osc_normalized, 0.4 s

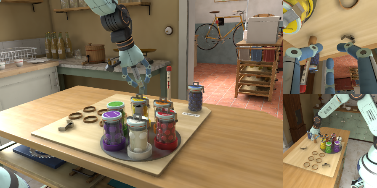R 580 -60 143, 34 -13 -93, 78 59 20, 36, tips 0 -26 146, 22 13 147, -22 13 146. Base. Camera -143 -511 366, 81 51 -30, 52 -85 -4

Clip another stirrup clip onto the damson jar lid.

[0.287, 0.181, -0.217, -0.181, -0.258, -0.398, 0.49, 0.000, 0.000, 0.000, 0.000, 0.000, 0.000, 0.000, 0.000, 0.000, 0.000, 0.000, 0.000]
